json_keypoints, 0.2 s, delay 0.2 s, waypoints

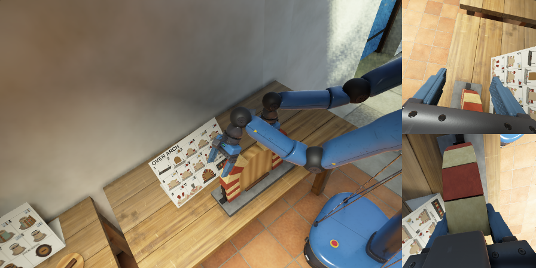R 535 261 287, 2 11 -99, -98 21 0, 59. L 562 547 389, 12 55 -83, 98 -21 0, 78. Base. Camera 144 890 1194, 54 -39 -74, -72 -68 -16
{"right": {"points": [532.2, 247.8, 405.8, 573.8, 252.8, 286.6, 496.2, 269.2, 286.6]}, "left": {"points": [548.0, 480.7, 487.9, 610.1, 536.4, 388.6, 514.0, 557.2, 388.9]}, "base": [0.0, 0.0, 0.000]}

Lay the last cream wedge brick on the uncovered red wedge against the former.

{"right": {"points": [532.8, 249.0, 404.5, 582.3, 250.8, 285.1, 488.6, 270.6, 285.0]}, "left": {"points": [547.3, 481.1, 487.9, 609.7, 536.3, 388.4, 513.5, 556.8, 388.1]}}
